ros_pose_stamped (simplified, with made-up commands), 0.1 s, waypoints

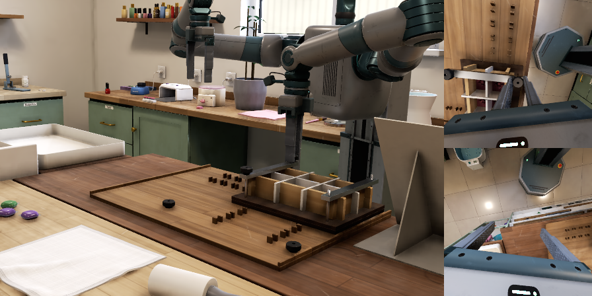R 468 -232 273, 0 0 -100, 0 100 0, 128. L 424 270 106, 0 0 -100, -83 -56 0, 29. Base. Camera 1249 1432 425, -46 -87 -21, -89 46 3
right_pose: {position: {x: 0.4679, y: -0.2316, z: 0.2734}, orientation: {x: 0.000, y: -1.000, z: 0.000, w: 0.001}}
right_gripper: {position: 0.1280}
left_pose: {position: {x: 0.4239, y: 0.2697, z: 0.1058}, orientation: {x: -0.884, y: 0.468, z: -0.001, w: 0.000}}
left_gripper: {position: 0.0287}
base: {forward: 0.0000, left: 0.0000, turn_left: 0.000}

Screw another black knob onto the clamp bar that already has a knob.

right_pose: {position: {x: 0.4677, y: -0.2317, z: 0.2736}, orientation: {x: 0.000, y: -1.000, z: 0.000, w: 0.001}}
left_pose: {position: {x: 0.4244, y: 0.2696, z: 0.1068}, orientation: {x: -0.680, y: 0.733, z: 0.000, w: 0.001}}
left_gripper: {position: 0.0000}
base: {forward: 0.0001, left: 0.0000, turn_left: -0.001}
